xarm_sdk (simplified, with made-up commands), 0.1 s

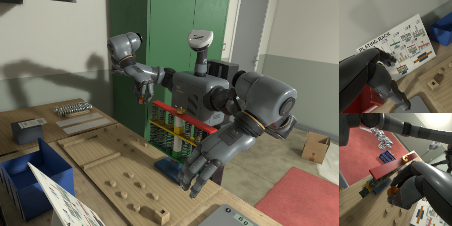R 451 86 1198, 0 0 -100, -42 91 0, 19, tips 17 26 124, 25 62 125, 6 62 124, -14 42 56. L 560 533 1173, 0 -26 -97, -100 1 0, 96, tips 17 13 122, 29 -106 123, 6 -107 125, -18 -107 121. Camera 898 810 1486, -59 -72 -38, -79 61 6
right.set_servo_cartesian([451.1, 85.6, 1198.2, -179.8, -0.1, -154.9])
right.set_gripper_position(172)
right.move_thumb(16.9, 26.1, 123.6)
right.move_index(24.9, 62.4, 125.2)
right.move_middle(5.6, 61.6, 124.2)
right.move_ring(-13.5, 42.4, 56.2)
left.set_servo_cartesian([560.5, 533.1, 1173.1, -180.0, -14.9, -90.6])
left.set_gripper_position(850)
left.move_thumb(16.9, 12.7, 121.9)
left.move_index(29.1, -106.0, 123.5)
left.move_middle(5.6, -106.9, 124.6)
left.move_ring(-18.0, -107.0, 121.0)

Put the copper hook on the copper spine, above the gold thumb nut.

right.set_servo_cartesian([442.4, 126.8, 1228.0, -179.8, -0.1, -155.9])
right.set_gripper_position(41)
right.move_thumb(19.1, 45.8, 117.7)
right.move_index(23.9, 50.3, 121.2)
right.move_middle(5.6, 54.0, 121.2)
right.move_ring(-13.4, 42.1, 56.9)
left.set_servo_cartesian([560.3, 533.0, 1173.3, -180.0, -15.0, -90.6])
